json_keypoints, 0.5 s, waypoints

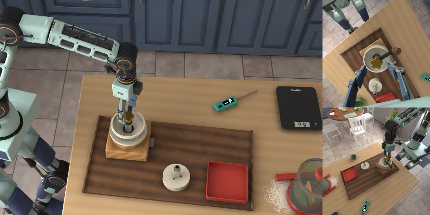R 488 102 1143, -2 -1 -100, 14 99 -1, 70. Camera 828 -855 2551, -13 57 -81, 97 25 2
{"arm": {"points": [489.8, 103.0, 1262.9, 481.7, 57.2, 1143.4, 494.3, 146.4, 1142.3]}}

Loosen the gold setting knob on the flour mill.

{"arm": {"points": [487.4, 103.2, 1241.0, 481.3, 66.5, 1120.9, 493.0, 140.6, 1121.1]}}
